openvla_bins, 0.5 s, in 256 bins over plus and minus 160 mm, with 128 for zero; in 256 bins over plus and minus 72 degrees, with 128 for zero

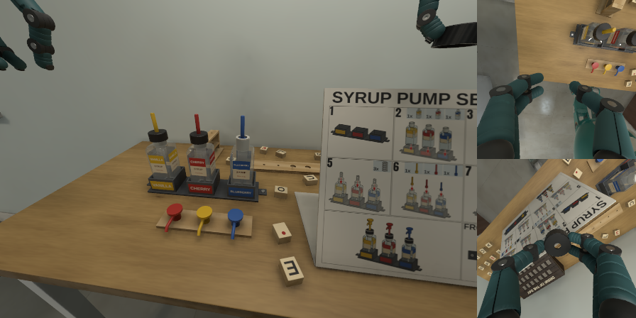R 279 -164 193, -3 87 50, -72 -36 59, 33, tips 0 -25 145, 12 25 146, -12 25 146. L -325 -153 240, 0 88 48, 100 2 -4, 40, tips 0 29 145, 12 -28 147, -12 -28 146. Base. Head 7 29. Camera 288, 0 -88 -48

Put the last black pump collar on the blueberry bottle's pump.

54 117 150 129 55 88 37 128 128 128 128 128 128 128 128 128 128 128 128 128 128 128 82 128 128 128 128 128 128 128 128 128 128 128 128 128 128
